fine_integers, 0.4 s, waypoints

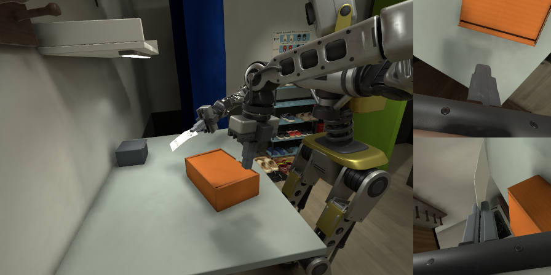R 505 -143 149, 74 63 -21, -26 -2 -97, 0. L 428 183 160, 15 -5 -99, -96 -25 -13, 0. Base. Camera 617 600 412, -20 -91 -36, -97 24 -7
50456,-14341,14894,-15881,8816,-5113,19,42810,18338,15958,-24283,18960,-2232,0,0,0,0

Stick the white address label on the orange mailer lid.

43765,-4022,13929,-16242,7851,-4230,0,47230,9989,15335,-24660,19219,-756,47,-4,-3,0
